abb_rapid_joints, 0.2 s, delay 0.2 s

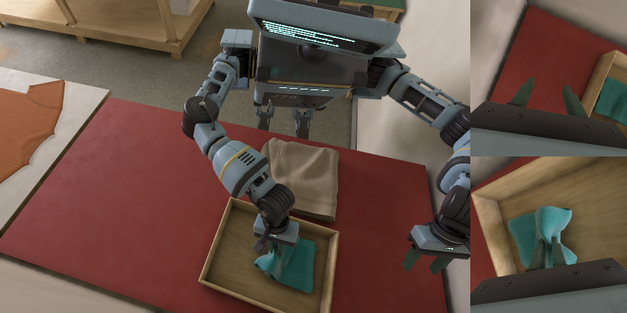R joints 133 16 -105 69 93 -65 69, 684 -70 84, 32 14 -94, -22 -95 -22, 13. L joints 130 37 -84 72 78 -82 35, 708 276 173, 42 0 -91, -1 -100 0, 57. Torso joints 324. Base. Camera 838 -174 833, -52 -5 -85, -10 100 0
T_ROB_R: MoveAbsJ [133.2,16.4,-104.6,69.3,93.4,-64.8,68.6], vmax, fine, tool0;
T_ROB_R: g_MoveTo 13.0;
T_ROB_L: MoveAbsJ [130.3,36.7,-84.2,71.7,78.5,-81.5,34.6], vmax, fine, tool0;
T_ROB_L: g_MoveTo 56.6;
Set_torso [324.1];
Set_base [0.0,0.0,0.0];

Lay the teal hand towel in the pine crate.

T_ROB_R: MoveAbsJ [132.5,18.2,-105.8,70.5,92.5,-66.9,67.3], vmax, fine, tool0;
T_ROB_R: g_MoveTo 7.5;
Set_base [-0.1,-0.1,0.0];
